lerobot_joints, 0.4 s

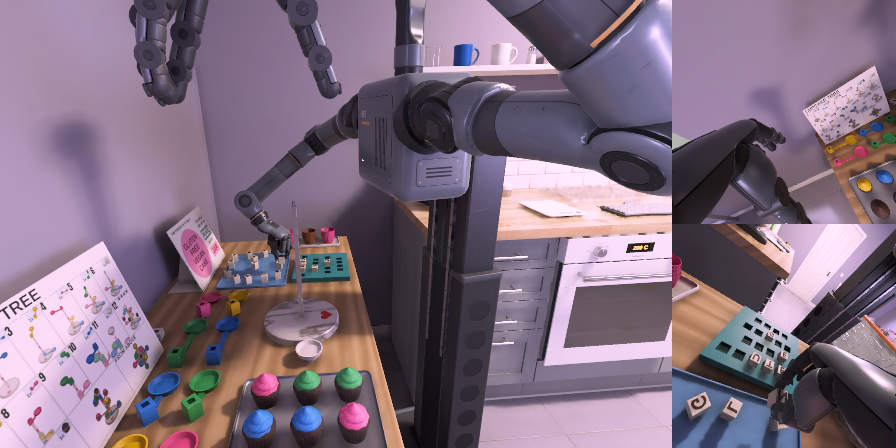R joints 23 74 -57 83 -80 86 31, 337 -364 77, 1 0 -100, -91 42 -1, 6, tips 16 29 123, 25 60 125, 6 44 64, -13 41 57. L joints -23 81 67 122 95 -97 20, 391 463 571, 0 0 -100, -100 0 0, 96, tips 17 13 122, 29 -106 123, 6 -107 125, -18 -107 121. Torso joints 790. Base. Camera 395 752 549, -21 -93 -31, -97 23 -3
{"right_j1.pos": 23.1, "right_j2.pos": 74.3, "right_j3.pos": -56.9, "right_j4.pos": 83.3, "right_j5.pos": -79.5, "right_j6.pos": 85.7, "right_j7.pos": 31.1, "right_grip.pos": 6, "right_thumb_x.pos": 16.3, "right_thumb_y.pos": 29.4, "right_thumb_z.pos": 123.5, "right_index_x.pos": 24.6, "right_index_y.pos": 59.6, "right_index_z.pos": 124.8, "right_middle_x.pos": 5.6, "right_middle_y.pos": 44.3, "right_middle_z.pos": 64.1, "right_ring_x.pos": -13.4, "right_ring_y.pos": 41.3, "right_ring_z.pos": 56.9, "left_j1.pos": -22.8, "left_j2.pos": 81.3, "left_j3.pos": 66.5, "left_j4.pos": 121.8, "left_j5.pos": 94.8, "left_j6.pos": -96.8, "left_j7.pos": 20.2, "left_grip.pos": 100, "left_thumb_x.pos": 16.9, "left_thumb_y.pos": 12.7, "left_thumb_z.pos": 121.9, "left_index_x.pos": 29.1, "left_index_y.pos": -106.0, "left_index_z.pos": 123.5, "left_middle_x.pos": 5.6, "left_middle_y.pos": -106.9, "left_middle_z.pos": 124.6, "left_ring_x.pos": -18.0, "left_ring_y.pos": -107.0, "left_ring_z.pos": 121.0, "t1.pos": 790.0, "forward.pos": 0.0, "left.pos": 0.0, "turn_left.pos": 0.0}

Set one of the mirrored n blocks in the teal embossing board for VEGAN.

{"right_j1.pos": 10.6, "right_j2.pos": 84.4, "right_j3.pos": -56.6, "right_j4.pos": 103.8, "right_j5.pos": -78.5, "right_j6.pos": 72.6, "right_j7.pos": 40.1, "right_grip.pos": 0, "right_thumb_x.pos": 19.5, "right_thumb_y.pos": 41.6, "right_thumb_z.pos": 120.4, "right_index_x.pos": 23.7, "right_index_y.pos": 48.9, "right_index_z.pos": 121.0, "right_middle_x.pos": 5.6, "right_middle_y.pos": 45.4, "right_middle_z.pos": 63.4, "right_ring_x.pos": -13.4, "right_ring_y.pos": 43.2, "right_ring_z.pos": 56.0, "left_j1.pos": -22.8, "left_j2.pos": 81.3, "left_j3.pos": 66.5, "left_j4.pos": 121.8, "left_j5.pos": 94.7, "left_j6.pos": -96.8, "left_j7.pos": 20.2, "left_grip.pos": 100, "left_thumb_x.pos": 16.9, "left_thumb_y.pos": 12.7, "left_thumb_z.pos": 121.9, "left_index_x.pos": 29.1, "left_index_y.pos": -106.0, "left_index_z.pos": 123.5, "left_middle_x.pos": 5.6, "left_middle_y.pos": -106.9, "left_middle_z.pos": 124.6, "left_ring_x.pos": -18.0, "left_ring_y.pos": -107.0, "left_ring_z.pos": 121.0, "t1.pos": 790.0, "forward.pos": 0.0, "left.pos": -0.1, "turn_left.pos": 0.0}
